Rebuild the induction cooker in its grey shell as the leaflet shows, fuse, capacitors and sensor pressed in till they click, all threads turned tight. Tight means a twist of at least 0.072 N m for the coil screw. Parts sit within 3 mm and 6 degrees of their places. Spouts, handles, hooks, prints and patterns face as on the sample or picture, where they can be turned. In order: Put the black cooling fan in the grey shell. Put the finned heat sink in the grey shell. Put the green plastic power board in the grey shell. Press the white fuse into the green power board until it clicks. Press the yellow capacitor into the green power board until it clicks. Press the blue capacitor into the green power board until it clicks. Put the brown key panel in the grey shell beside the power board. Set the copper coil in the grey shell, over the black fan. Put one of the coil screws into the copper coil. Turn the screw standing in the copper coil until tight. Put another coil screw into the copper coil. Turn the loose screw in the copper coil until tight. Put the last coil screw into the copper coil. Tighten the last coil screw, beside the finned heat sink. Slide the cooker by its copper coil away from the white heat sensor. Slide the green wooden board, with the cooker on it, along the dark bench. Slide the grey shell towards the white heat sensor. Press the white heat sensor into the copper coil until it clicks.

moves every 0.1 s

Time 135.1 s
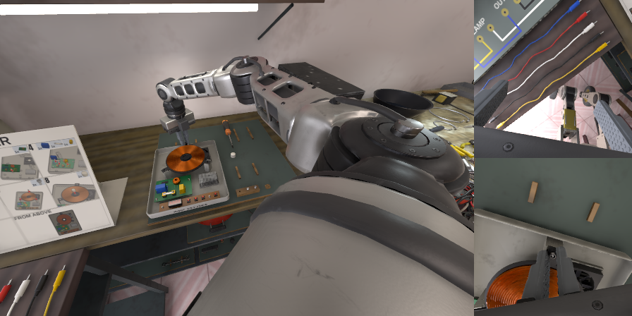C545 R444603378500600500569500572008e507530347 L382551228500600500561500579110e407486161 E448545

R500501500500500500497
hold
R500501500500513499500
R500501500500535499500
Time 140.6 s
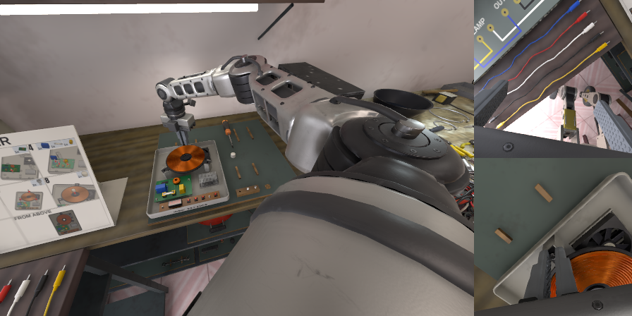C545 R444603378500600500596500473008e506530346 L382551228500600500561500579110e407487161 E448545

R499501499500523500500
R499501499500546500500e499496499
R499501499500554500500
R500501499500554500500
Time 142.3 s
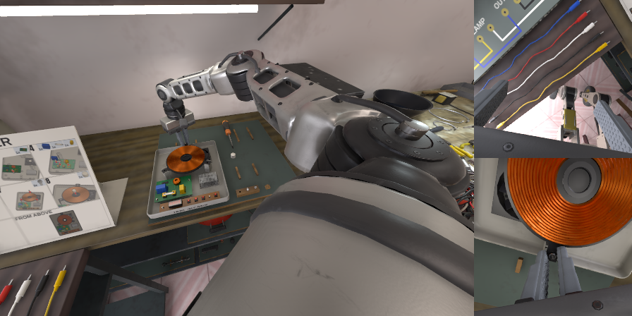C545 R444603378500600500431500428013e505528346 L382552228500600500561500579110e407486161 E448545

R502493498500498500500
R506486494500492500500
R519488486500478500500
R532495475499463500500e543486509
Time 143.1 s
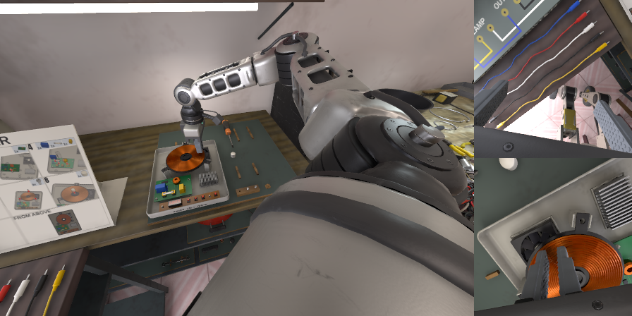C545 R466598361500600500512500401013e534521350 L382551228500600500561500579110e407486161 E448545

R542499467500450499500e544500495
R542500467499450499505e545503492
R543500467499450499500e545508489
R542499466499450500500e545511486
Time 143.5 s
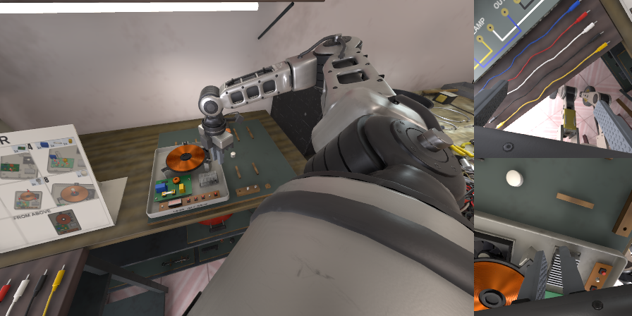C545 R484598346500600500577500436018e554522347 L382551228500600500561500579110e407486161 E448545

R542500466500451500500
R541501467500452499500
R537501471500456499500
R531502476499463499500
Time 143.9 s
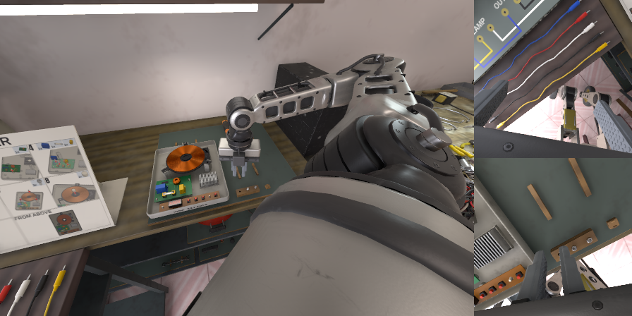C545 R502598332500600501600500503018e573529338 L382551228500600500561500579110e407486161 E448545

R520507484499476499500
R509510492500488500500
R503507497500495500500
hold
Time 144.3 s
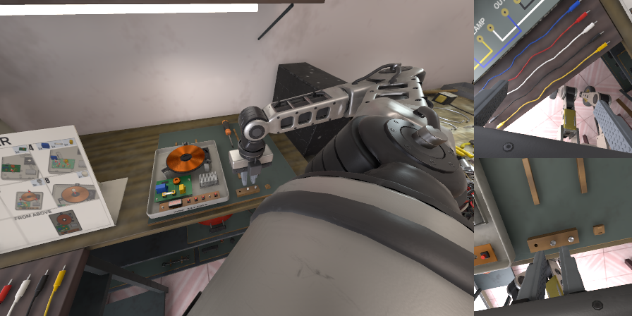C545 R508601327500600500596500527018e578531334 L382551228500600500561500579110e407486161 E448545

hold
hold
hold
R500507501
R500515500500501500500
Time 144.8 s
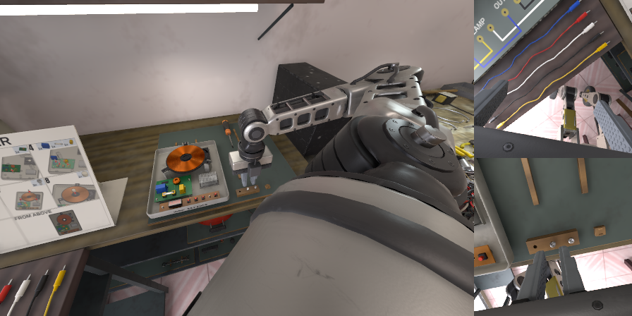C545 R508603328500600500596500527018e577531334 L382551228500600500561500579110e407486161 E448545

R500519500
R500519500
R500514500
R500509500
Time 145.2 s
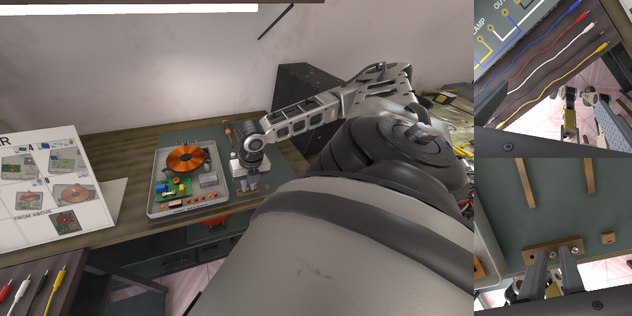C545 R508611327500600500596500526018e575530336 L382551228500600500561500579110e407486161 E448545

R500505500
hold
R500500500
R500500500500500500497
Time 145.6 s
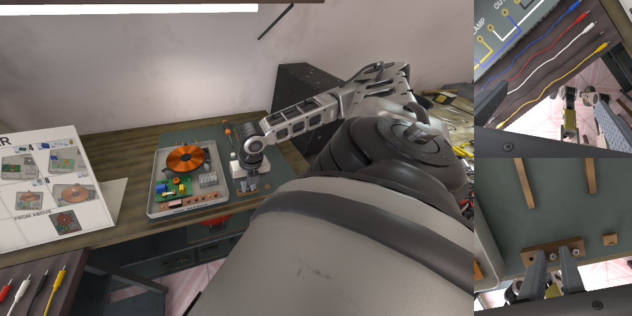C545 R508612327500600500596500526016e574530337 L382551228500600500561500579110e407486161 E448545

hold
R500500500500500500497
hold
R500500500500500500497
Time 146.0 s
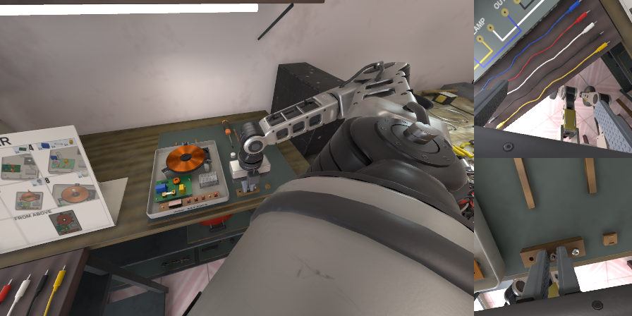C545 R508612327500600500596500526008e574530337 L382551228500600500561500579110e407486161 E448545

hold
R500500500500500500497
hold
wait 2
R500493500
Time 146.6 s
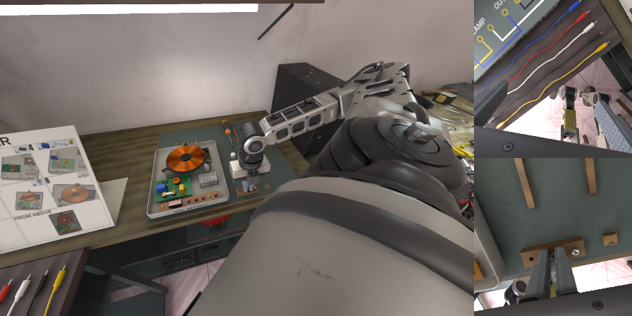C545 R508612327500600500596500526008e574530337 L382551228500600500561500579110e407486161 E448545

R500484500
R498471500500499500500
R493463501500497500500
R474470505500491500500
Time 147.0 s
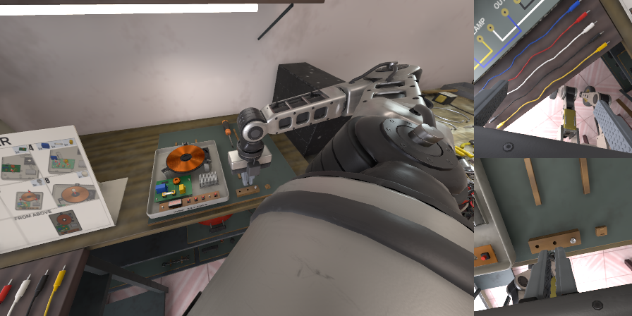C545 R507602328500600500596500527008e577530335 L382551228500600500561500579110e407486161 E448545

R456483509500485500500
R446493512500481500500
R443498512500480500500
R443500511500481500500
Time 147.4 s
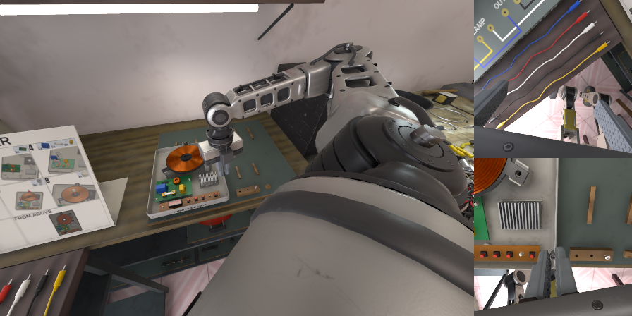C545 R485595332500600500585500552008e553524347 L382551228500600500561500579110e407486161 E448545

R444501511499481500500
R444500512500480501500
R444500512500480501500
R444500512500480501500e446497497
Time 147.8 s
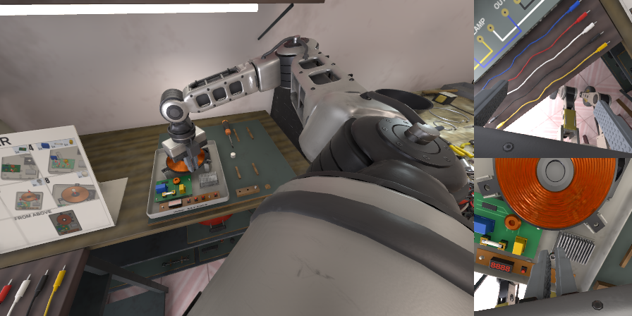C545 R460595337501600500566500575008e528523350 L382551228500600500561500579110e407486161 E448545

R445500512500481501500
R451500510501483501500
R460503508500486500500
R475506506500491500500
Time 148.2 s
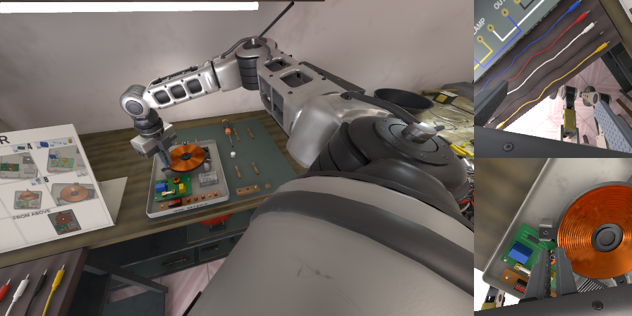C545 R440595341500600500546500589008e508523347 L382550228500600500561500579110e408486161 E448545

R487507504501495501500
R495505502
hold
hold
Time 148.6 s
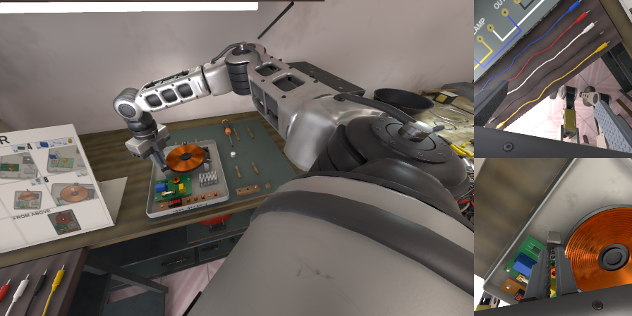C545 R434597342500600500540500592008e504524346 L382550228500600500561500579110e407486161 E448545

R501500501
hold
hold
R501504500
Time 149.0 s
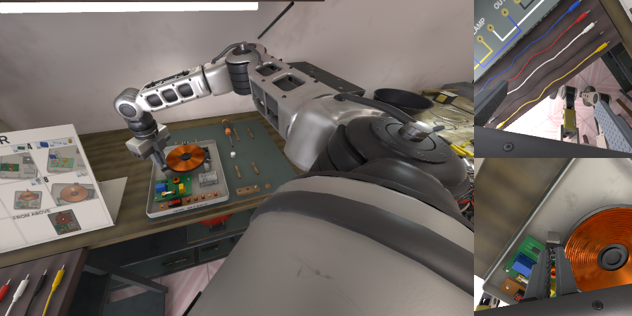C545 R434597342500600500540500592008e504524346 L382550228500600500561500579110e407486161 E448545

R501508499
R501509499
R500508500
R500507500
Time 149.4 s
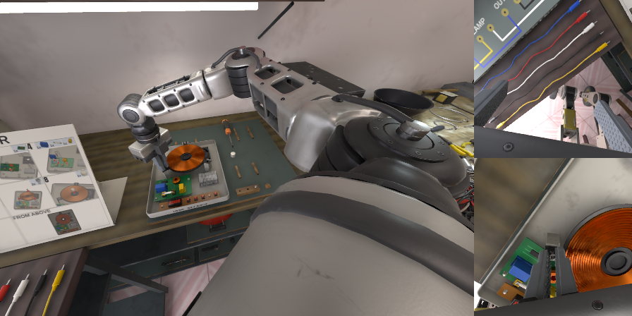C545 R435601342500600500540500592008e504526346 L382550228500600500561500579110e407486161 E448545

R500505500
R501503500
hold
hold
R501500500499523500500e499498500
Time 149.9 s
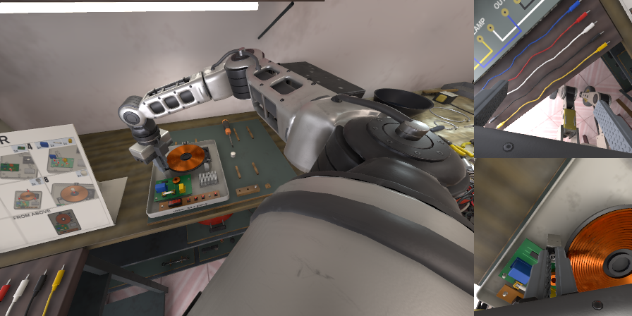C545 R435602342500600500540500592008e504527346 L382550228500600500561500579110e407486161 E448545

R501500500499546500500
R501500500500555500500e500498500
R501500500500556500500
R501500500499556500500e499496500 Le500500500
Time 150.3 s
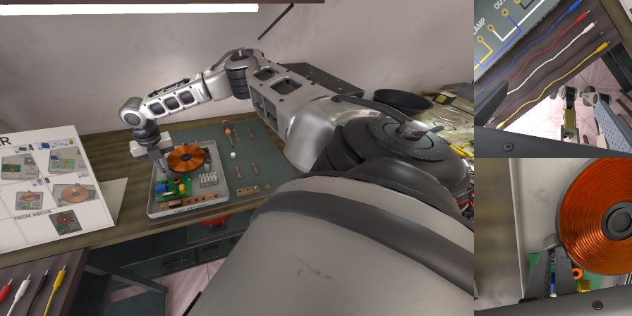C545 R435602342500600500592500539008e504527345 L382551228500600500561500579110e407486161 E448545

R501500500499556500500
R501500500500556499500
R501500501500556499500e498497499
R501500501500556500500
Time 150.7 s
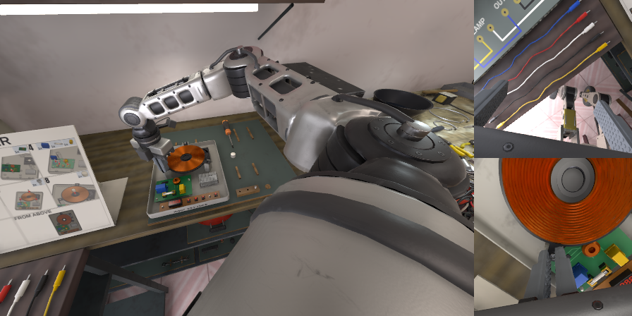C545 R435602342500600500591500458008e503525345 L382551228500600500561500579110e407486161 E448545

R501500500500556499500
R501500500499556499500e498496499
R501500500500555500500
R501500500500555499500
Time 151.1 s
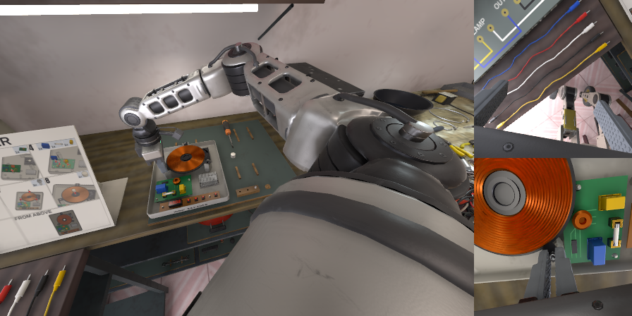C545 R435603342500600500529500404008e503524345 L382551228500600500561500579110e407486161 E448545

R501500500499556499500
R501500500500556500500e501497500
R501500500500555500500
R501500500499555499500e499496499
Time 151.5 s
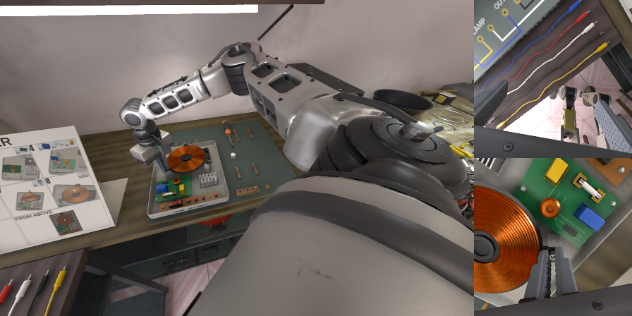C545 R435603342500600500448500414008e503524345 L382552228500600500561500579110e407486161 E448545

R501500500499555499500
R501500500500555500500e498495499
R501500500500556500500
R501500500500556499500
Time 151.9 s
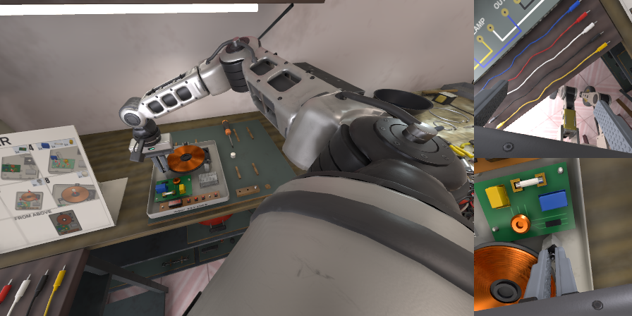C545 R435603342500600500402500481008e502522345 L382551228500600500561500579110e407486161 E448545

R501500500500555499500e497495498
R501500500500555500500
R501500500500555500500
R501500500499555500500e498495499
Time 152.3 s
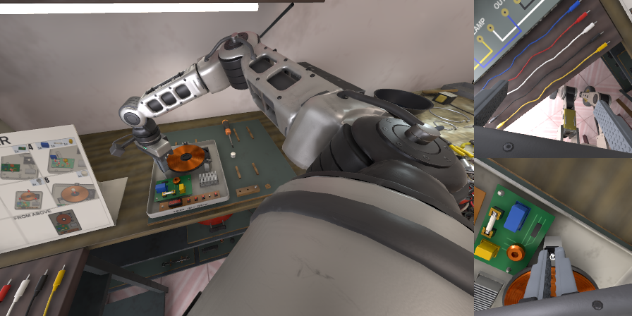C545 R435602342500600500420500560008e502520344 L382551228500600500561500579110e407486161 E448545

R501500500500551500505
R501499500500532499500
R500499500500512500500
hold
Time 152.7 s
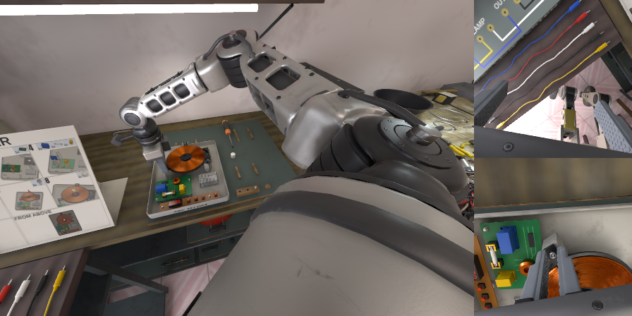C545 R435603342500600500459500591013e501519344 L382551228500600500561500579110e407486161 E448545

R500500500500496500500
R500499500500477500500
R500498500500457500500
R500498500500448500500e501503501
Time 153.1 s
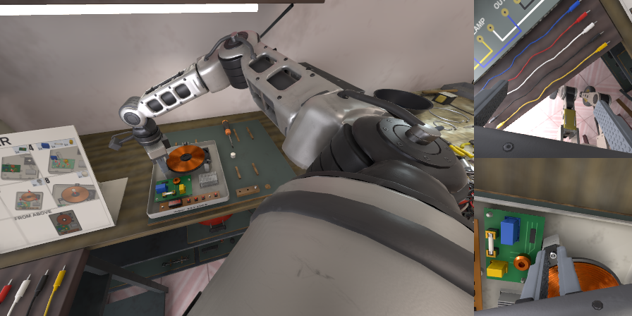C545 R435602342500600500431500573013e502520344 L382551228500600500561500579110e407486161 E448545

R500499500500447500500
R500500500500447500500e500501500
R500501500500447500500
R499500500500446500500
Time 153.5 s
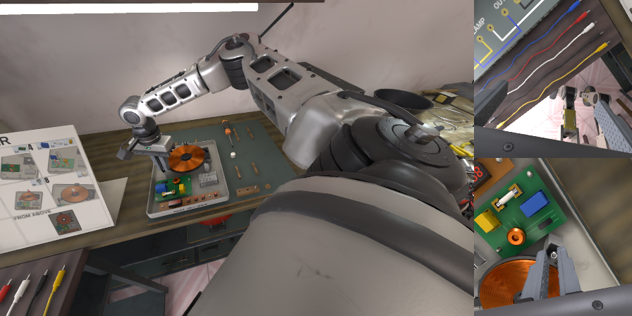C545 R435601342500600500400500501013e502521344 L382551228500600500561500579110e407486161 E448545

R500500500500446500500
R500500500500447500500e502503501
R500500500500447500500
R500500500500447500500e500501500
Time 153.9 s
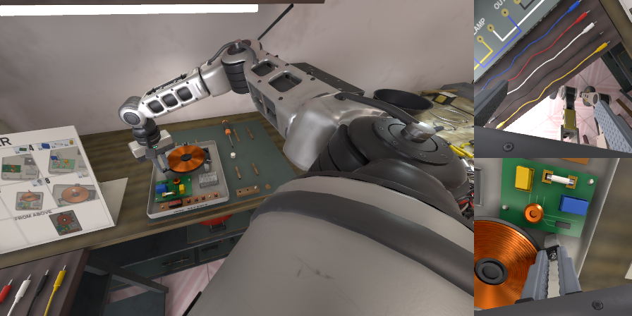C545 R435602342500600500431500428013e503523345 L382551228500600500561500579110e407486161 E448545

R500500500500447500500
R500499500500446500500
R500500500500447500500e500500500
R500501500500447500500
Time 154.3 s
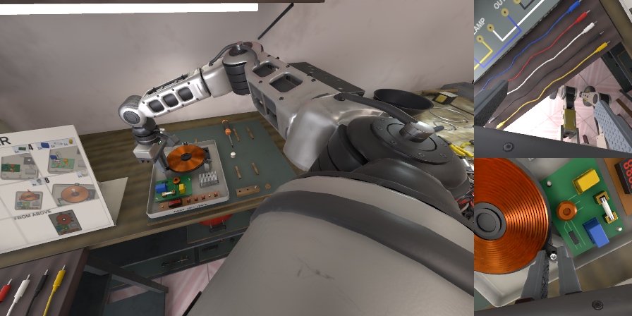C545 R435602342500600500504500400013e503524345 L382551228500600500561500579110e407486161 E448545

R500500500500446500500
R501501500500447500500
R500500500500447500500e499502500
R500501500500447500500
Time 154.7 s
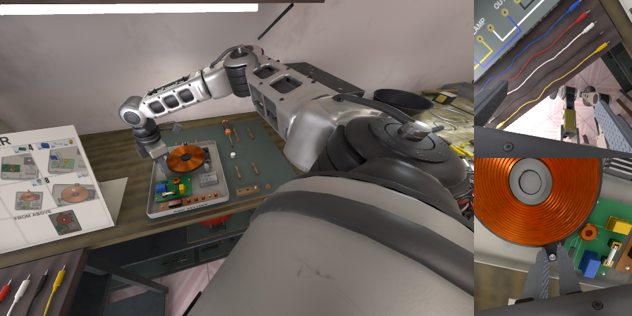C545 R435602342500600500575500434013e503525345 L382551228500600500561500579110e407486161 E448545

R499502500500450501500
R500502500500469500500e501501500
R500501500500489500500
hold
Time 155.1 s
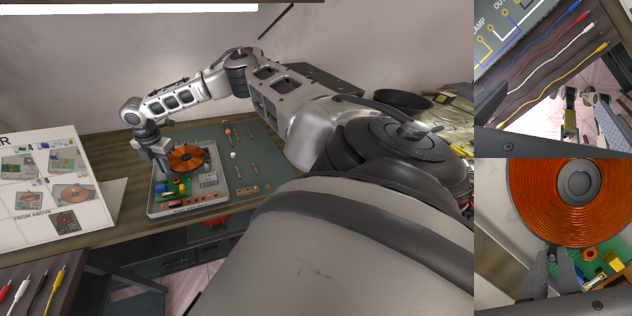C545 R435602342500600500597500477013e503526345 L382551228500600500561500579110e407486161 E448545

hold
R499500500
R499500499500500500497
R499500499
R499500500500500500497
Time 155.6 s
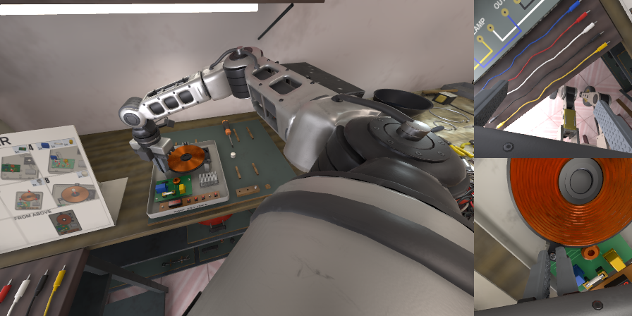C545 R434602342500600500597500477009e503526345 L382551228500600500561500579110e407486161 E448545

hold
R500500500500504500500
R500499500500523500500
R500500500500543500500e498495499
